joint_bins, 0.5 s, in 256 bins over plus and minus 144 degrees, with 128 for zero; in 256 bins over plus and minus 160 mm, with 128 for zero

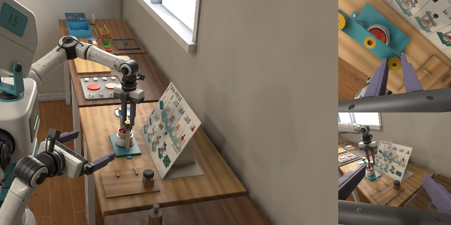R joints -1 55 53 133 -59 77 -2, 346 -248 1255, 56 80 -23, 77 -60 -21, 128. L joints 119 50 -120 92 -72 83 92, 491 306 1024, 0 0 -100, 82 -57 0, 28. Torso joints 394. Base. Camera 368 -1322 1926, 16 87 -46, 99 -15 6

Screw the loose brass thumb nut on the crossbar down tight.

128 128 128 128 128 128 128 255 125 129 132 128 126 130 75 0 128 128 128 128
